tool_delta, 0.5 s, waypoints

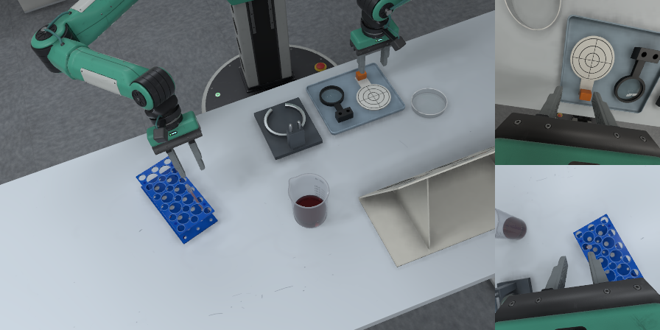R -260 1068 751, 23 90 -37, -95 12 -30, 36. L 189 1142 1092, 1 100 0, -95 1 -33, 52. Camera 1962, -10 82 57, 99 12 0

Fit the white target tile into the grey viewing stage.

R502530497501506499500 L481524513499499499500
